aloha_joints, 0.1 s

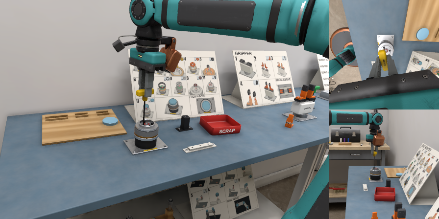R joints -22 -14 105 0 89 103, 479 165 1040, 0 0 -100, 99 15 0, 17. Camera -116 491 1258, 77 -52 -37, -53 -84 8
[-0.376, -0.247, 1.832, -0.001, 1.555, 1.800, 0.15]

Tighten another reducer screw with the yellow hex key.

[-0.376, -0.247, 1.832, -0.001, 1.555, 1.865, 0.08]
